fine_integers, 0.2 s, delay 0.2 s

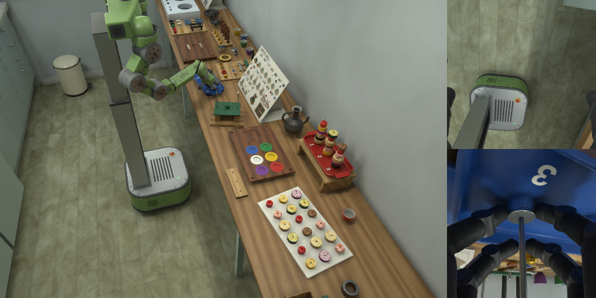R 473 43 884, 45 35 -82, -60 80 2, 20, tips 18 -18 146, 18 18 147, -18 10 144, -18 -10 144. L 95 750 1008, 0 0 -100, 100 10 0, 126, tips 18 74 147, 18 -74 147, -18 -74 147, -18 74 147. Base. Camera 4 -1731 2141, 20 67 -71, 96 -29 0
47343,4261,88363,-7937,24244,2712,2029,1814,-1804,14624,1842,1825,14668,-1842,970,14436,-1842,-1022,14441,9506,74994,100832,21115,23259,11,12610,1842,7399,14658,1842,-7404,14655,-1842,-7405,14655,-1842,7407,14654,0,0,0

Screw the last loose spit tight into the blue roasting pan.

47604,3737,88360,-2208,25256,918,503,1813,-1301,14429,1842,1205,14518,-1842,1017,14457,-1842,-1068,14462,9493,75006,100825,21121,23264,10,12610,1842,7401,14657,1842,-7409,14653,-1842,-7409,14653,-1842,7409,14653,15,11,1
